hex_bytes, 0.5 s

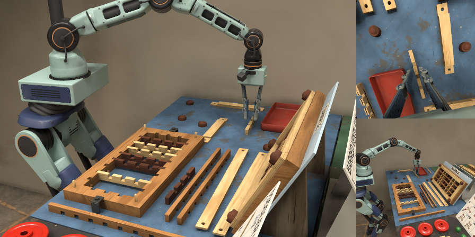R 251 600 1468, 0 100 0, -93 0 36, 22. Base. Camera 658, -1 38 92, 100 3 0

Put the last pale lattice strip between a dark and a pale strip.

7F4808958800800800D68800800800
